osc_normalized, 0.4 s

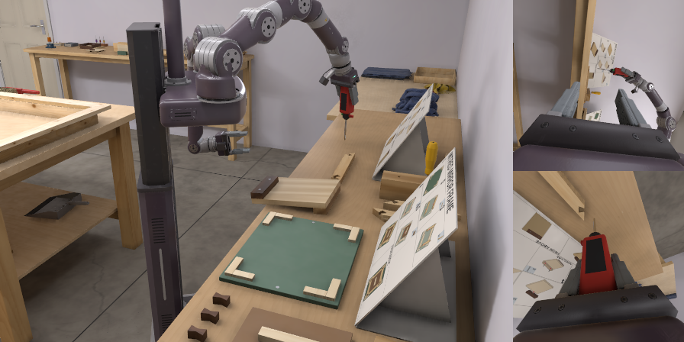R 568 161 227, 34 22 -91, -54 84 0, 46. L 201 360 7, 93 -35 13, -12 5 99, 66. Base. Camera -30 -1453 659, 14 91 -39, 99 -15 0

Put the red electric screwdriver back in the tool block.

[0.001, 0.002, -0.001, 0.000, 0.000, 0.000, 0.23, 0.002, 0.002, -0.002, 0.000, 0.000, 0.000, -0.39, 0.106, 0.584, -0.001]
